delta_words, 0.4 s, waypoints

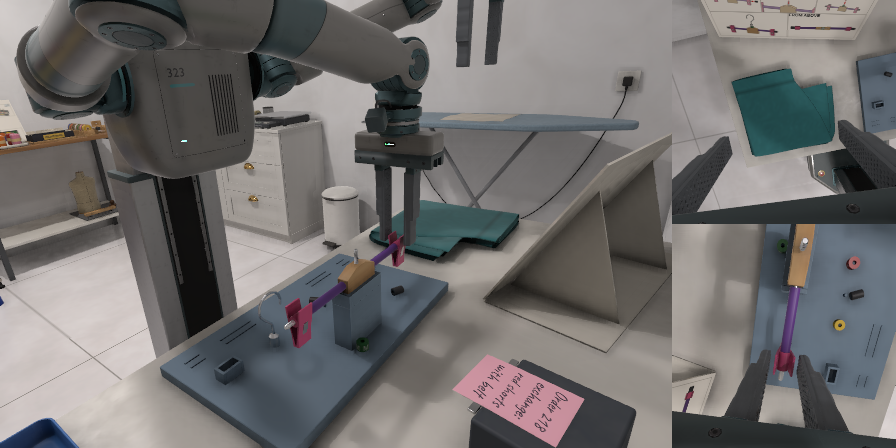R 87 261 615, 0 100 0, -81 0 59, 32. L 289 1 889, 0 100 0, -65 0 -76, 128. Camera 396, -2 36 93, 100 5 0

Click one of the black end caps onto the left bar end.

R right 19 up 40 away 20 tipnear 5 cw 7 tipleft 3 L right 0 tipaway 0
